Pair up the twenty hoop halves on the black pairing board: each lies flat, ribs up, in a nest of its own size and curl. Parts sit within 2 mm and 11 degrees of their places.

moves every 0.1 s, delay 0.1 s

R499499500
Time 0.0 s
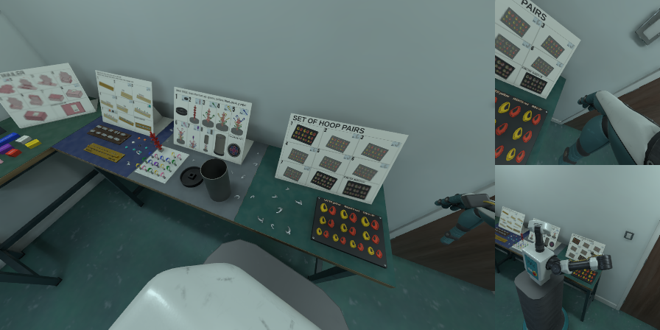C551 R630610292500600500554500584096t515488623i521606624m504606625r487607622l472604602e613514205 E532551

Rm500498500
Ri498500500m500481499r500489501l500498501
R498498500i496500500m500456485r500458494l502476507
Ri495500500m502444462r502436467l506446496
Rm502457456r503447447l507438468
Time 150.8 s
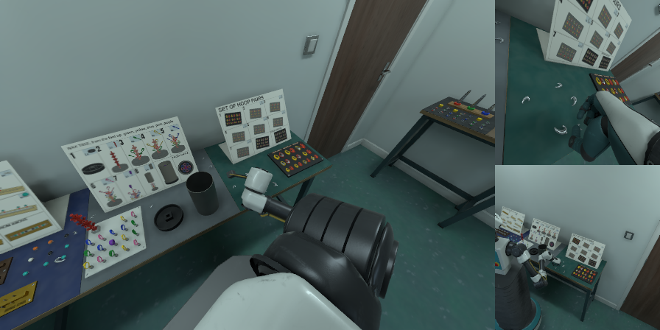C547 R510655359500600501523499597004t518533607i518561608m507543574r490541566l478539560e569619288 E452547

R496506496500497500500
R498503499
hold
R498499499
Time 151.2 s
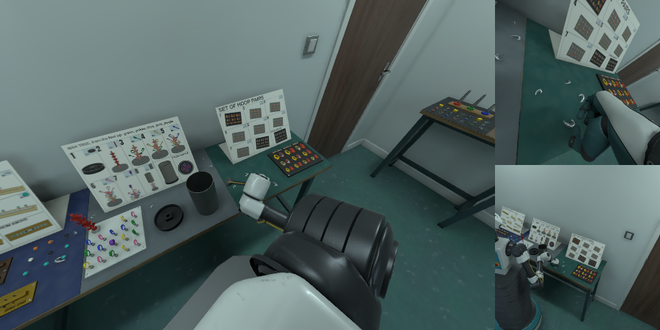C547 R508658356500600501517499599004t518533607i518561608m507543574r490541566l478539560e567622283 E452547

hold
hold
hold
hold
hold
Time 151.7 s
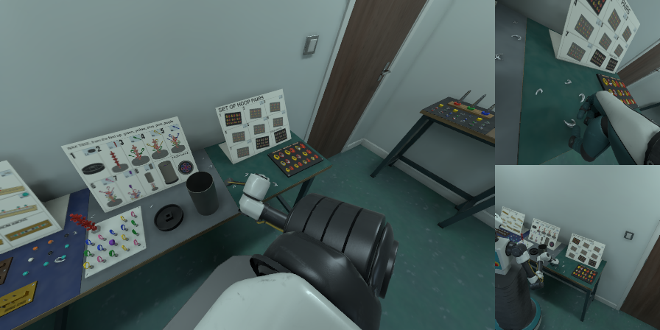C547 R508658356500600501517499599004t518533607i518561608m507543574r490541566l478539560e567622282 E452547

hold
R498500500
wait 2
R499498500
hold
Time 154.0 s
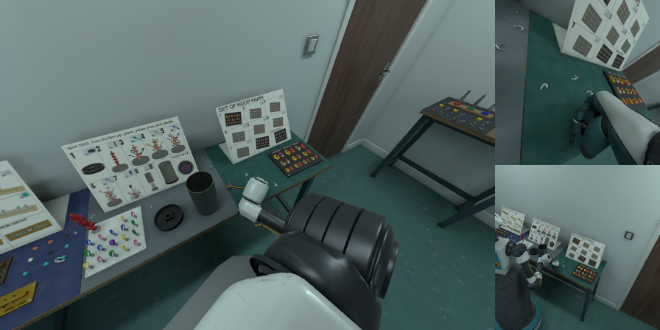C547 R507666358500600500516500599000t518537607i519557608m507543574r490541566l478539560e563624279 E452547

Rt500499500i499500500
R499500499t500499499i500499499l501500499
Rt500501498i500498498m500500497r500500497l501500497
Rt500500499i500499499
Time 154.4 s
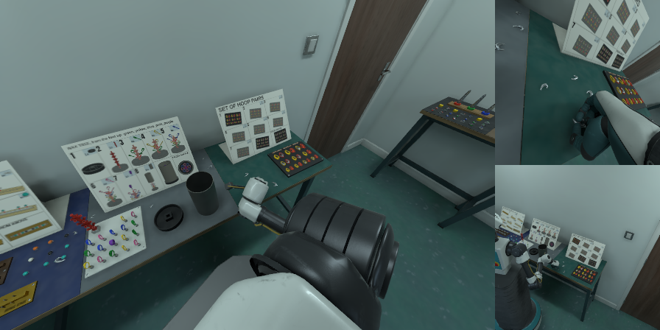C547 R507666358500600500516500599000t518537606i519555608m507543574r490541566l479539559e563624279 E452547

Rt500502499i500497499m500500497r500500497
Rm500500497r500500497l500501498
Rr500501498
hold
hold
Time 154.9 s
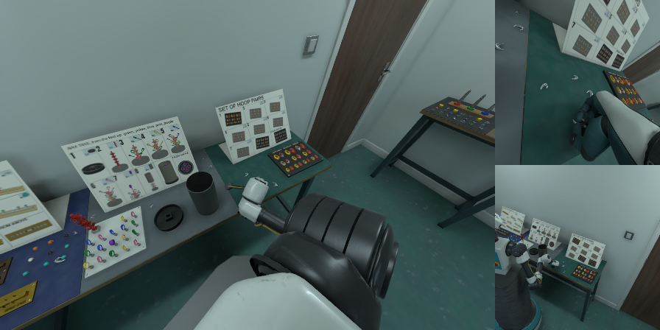C547 R507666357500600500516500599000t517536606i519554607m507544570r490540562l479540556e563624279 E452547

R499498499m500500499r500500499l500500499
R499496499
R499493500
R499491500
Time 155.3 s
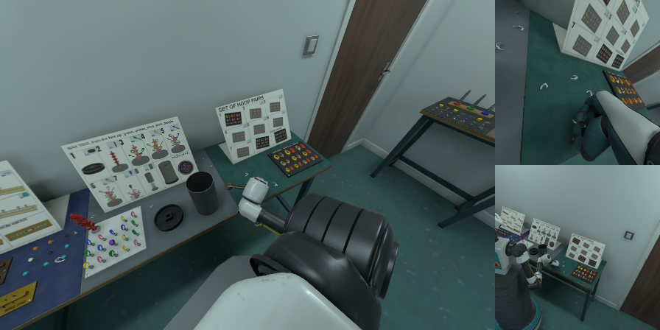C547 R507666357500600500516500599000t517536606i519554608m507544568r490541560l478540555e563624279 E452547

R498490500
R498490500
R498492500
hold
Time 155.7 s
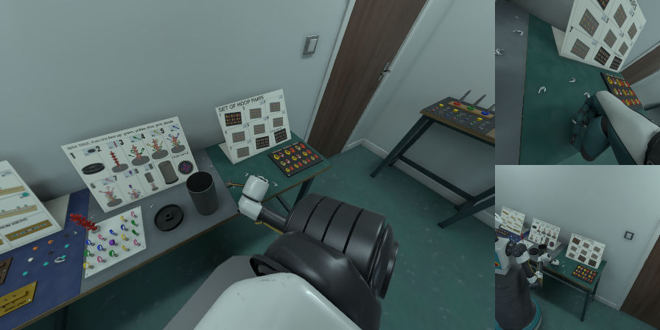C547 R507662357500600500516500599000t517536606i519554608m507544568r490541560l478540554e564623281 E452547

hold
hold
R501494503500503500500
R504490509500506500500
R508488518500510500500
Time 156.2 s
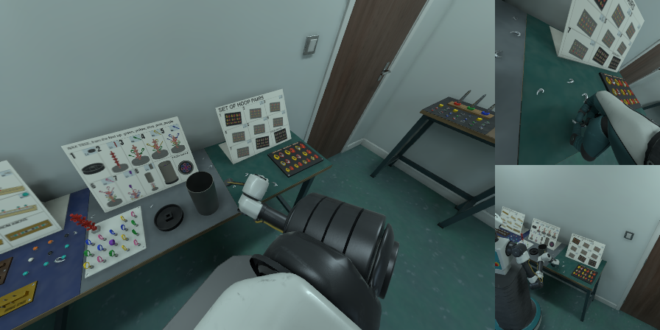C547 R507661358500600500517500598000t517536606i519554608m507544568r490541560l478540554e565623282 E452547

R513489527500513499500
R517490535500516499500
R520492540500519500500
R521493542500520500500
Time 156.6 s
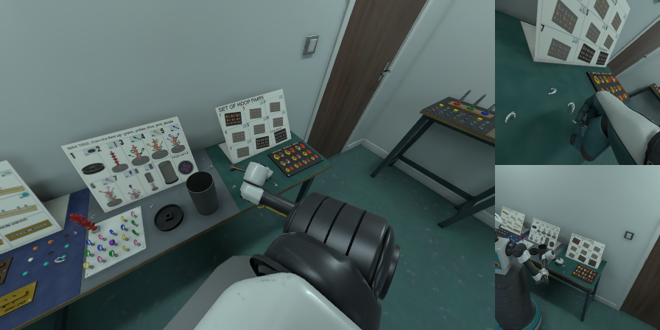C547 R513657370500600500537500593000t517536606i519554608m507544568r490541560l478540554e567618294 E452547

R522493544500520499500
R521494543500520499500
R521494543501520500500
R522494543501520500500
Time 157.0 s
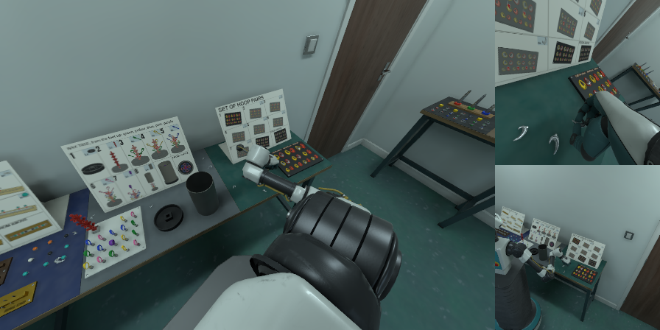C547 R522655387500600499562501579000t517536606i519554608m507544568r490541560l478540554e565612308 E452547

R522494542501519499500t501503499
R521494542500519499500i501497499m500500499r500501499
R520496541500519499500m500501498l500501499
R518499535501517499500r500501498
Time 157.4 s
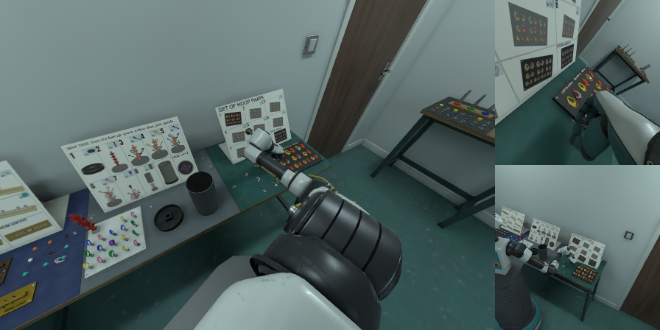C547 R531654403500600499579501562000t517537606i519554608m507544568r490541560l478540554e554610318 E452547

R515502528501514499500t501504498i500496498
R510506519501510500500l501500499
R506507512501507500500
R503506505501505499500
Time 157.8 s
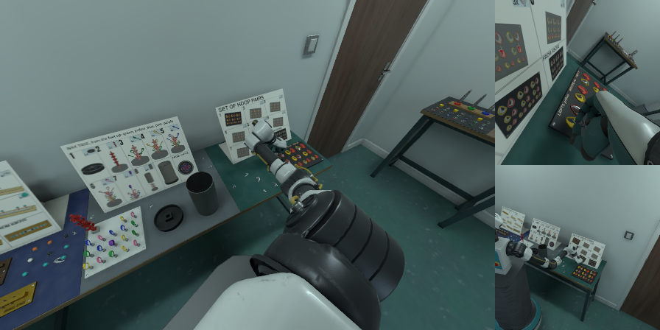C547 R538655416499600499590501543000t518536606i519554608m507545566r490542558l478541553e541608326 E452547

R501503502t501503499i501497498
Rr500500501l500500501
Rm500499501
Ri500498499r500500502l500499501
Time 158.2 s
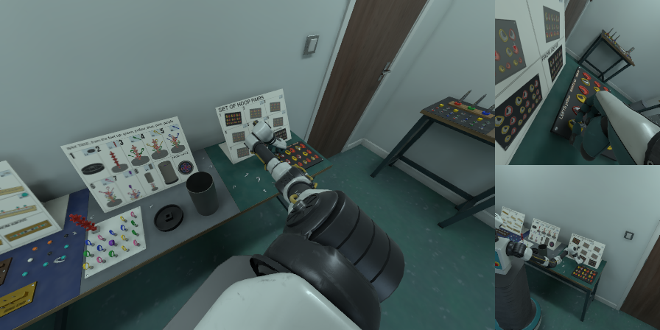C547 R538657417500600500592500540000t518536606i519554608m507545566r490542559l479541553e536607328 E452547

Rm500499502l500499501
hold
hold
hold
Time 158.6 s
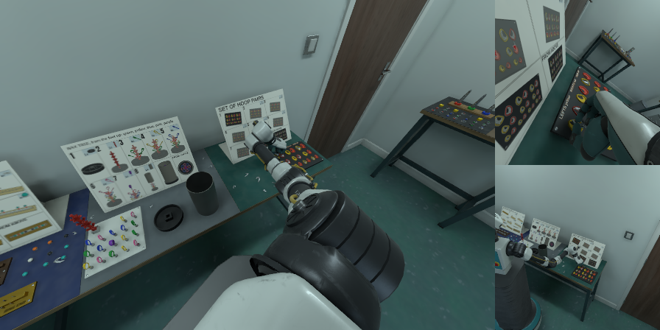C547 R538657417500600500592500540000t518537606i519554608m507543568r490542560l478540554e536607328 E452547

hold
R500497497
R501497497
hold
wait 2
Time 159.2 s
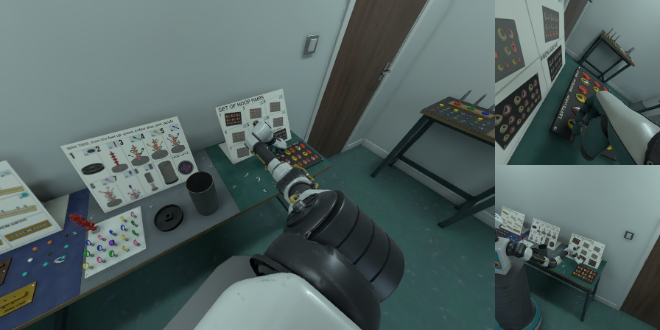C547 R538657417500600500592500540000t518537606i519554608m507543568r490542560l478540554e537607327 E452547

R501502497
R503507496500499500500
R504509496500498501500
R503508497
R502505498
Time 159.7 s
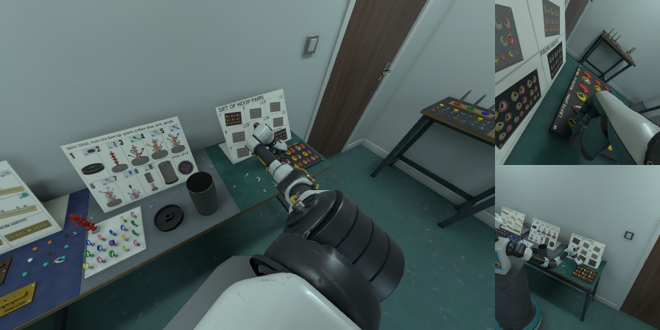C547 R539660416500600500591500541000t518537606i519554608m507543568r490542560l478540554e538608326 E452547

R500503498
hold
R500499498
hold
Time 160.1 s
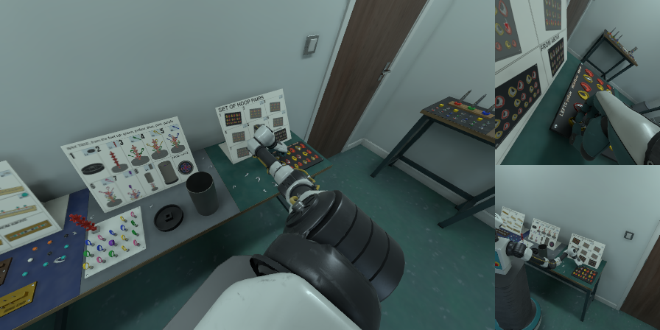C547 R540662416499600500591501542000t518537606i519554608m507543568r490542560l478540554e538609326 E452547

hold
hold
Rt500501499i500499499
Rt500499500i500499500
Rt500498500i500502500
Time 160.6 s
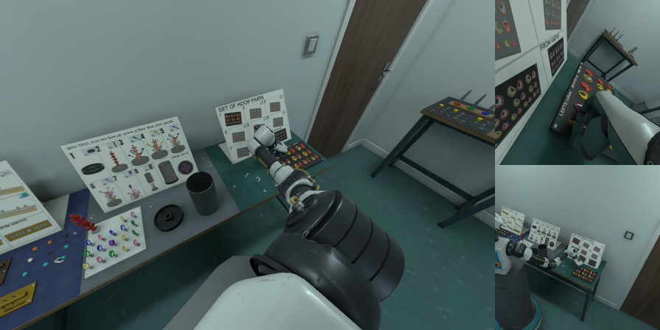C547 R540662416499600500591501542000t518537606i519554608m507543568r490542560l478540554e538609326 E452547

Rt500495501i499505500
Rt500495500
Rt500498500i499506500m500500501r500500501l500500501
Rm500500502r500500502l500500502
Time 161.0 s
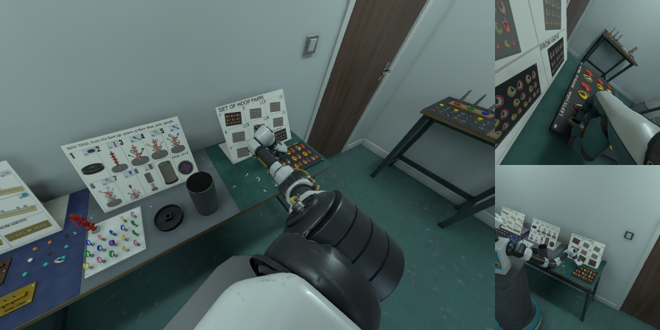C547 R540662416499600500591501542004t518532607i518558608m507543568r490542560l478540554e538609326 E452547

Ri500502500l500500503
Rm499500505r500500502l500500502
Rr500500502l500500502
Rm500500502
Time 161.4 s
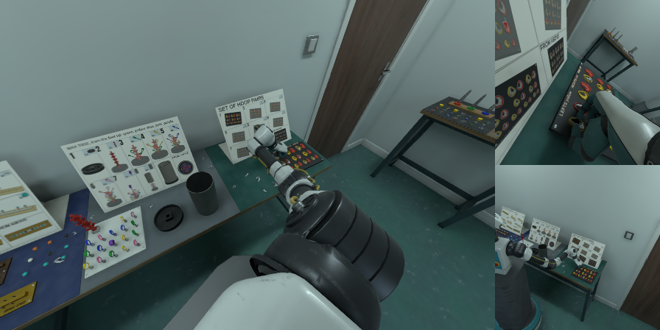C547 R540662416499600500591501542004t518533607i518561608m507543570r490542562l478540557e538609326 E452547

Rm500500502r500500502
Rr500499501l501500501
Rr500499501
R499496499r500499501
R499493499l500499501
R500488499r500499501
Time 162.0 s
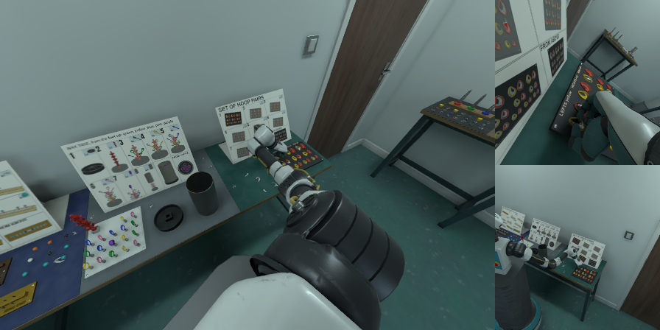C547 R540662416499600500591501542004t518533607i518561608m506543574r490541565l479540559e538609326 E452547

R500485498500499500500
R498480497500496500500
R493476495500493500500
R486468491500488500500
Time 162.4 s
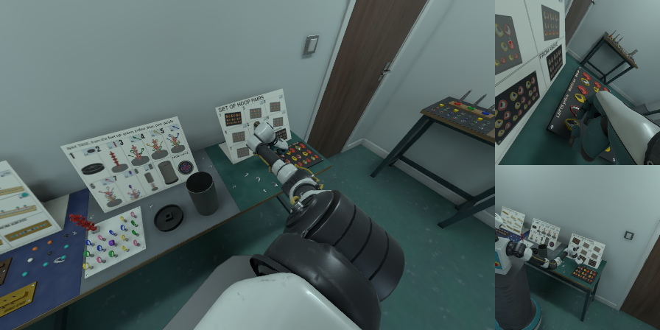C547 R540657415499600500590501544004t518533607i518561608m506543574r490540566l478539560e541608326 E452547

R479462487500484500500
R473457485500482500500
R469454483500481500500
R468453482500479500500
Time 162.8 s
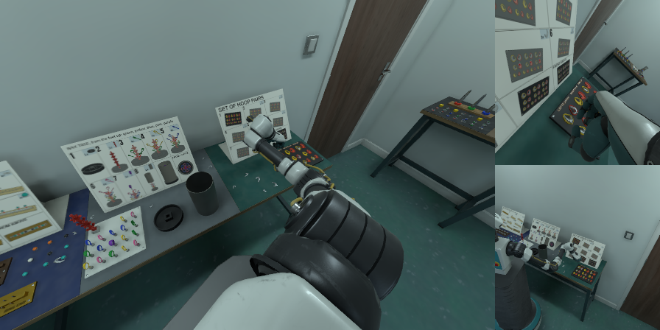C547 R530641411500600500578500563004t518533607i518561608m506543574r490540566l478539560e550606325 E452547

R467453482500479500500
R467453483499479500500
R468454483499480500500
R471458485499481500500
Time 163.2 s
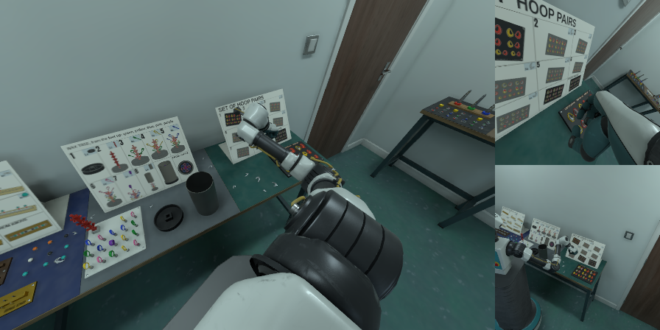C547 R519625405500600501559499581004t518533607i518561608m506543574r490540566l478539560e556601326 E452547

R474464486500484501500
R480472490500488501500
R486479492500491500500
R492488496499495500500
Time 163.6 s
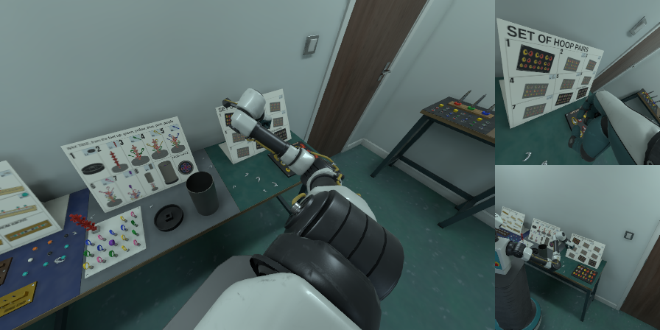C547 R509610399500600500538500592004t518533607i518561608m506543574r490540566l478539560e555598329 E452547

R496495498
hold
hold
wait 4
R498498500
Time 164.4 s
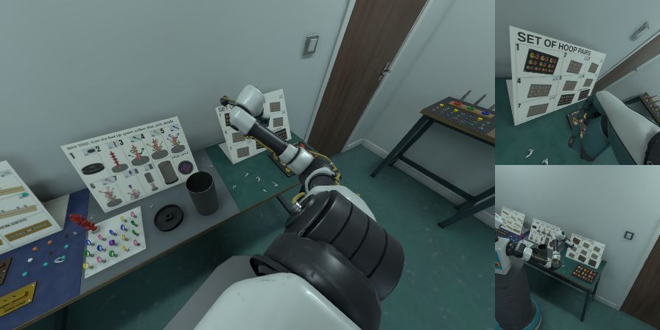C547 R507608399500600500535501594004t518533607i518561608m506543574r490540566l478539560e554598330 E452547

hold
hold
hold
hold
B501501505
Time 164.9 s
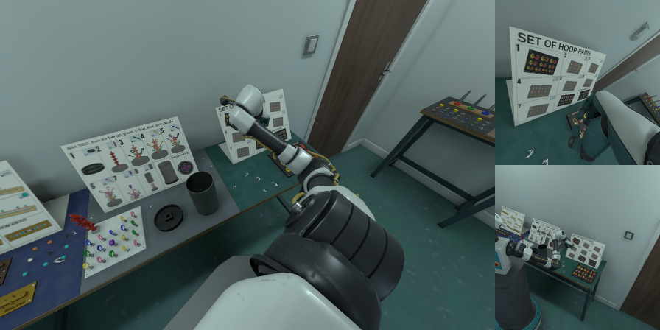C547 R507608399500600500536500593004t518533607i518561608m506543574r490540566l478539560e553598330 E452547

B503503514
B505506524
R497499499 B507509534
B509511543
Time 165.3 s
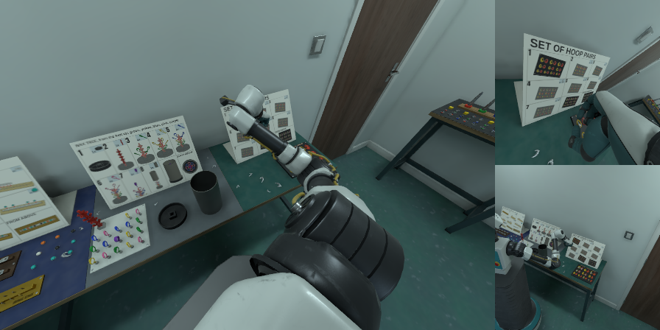C547 R507608399499600500535501593004t518533607i518561608m506543574r490540566l478539560e552598330 E452547

B510513551
B511515558
B513516565
B514518571
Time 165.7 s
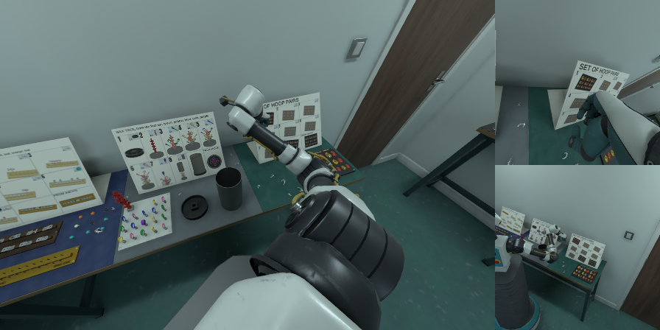C547 R507608398500600500535500593004t518533607i518561608m506543574r490540566l478539560e549598331 E452547

B515519575
B515520578
B515521580
B516521581
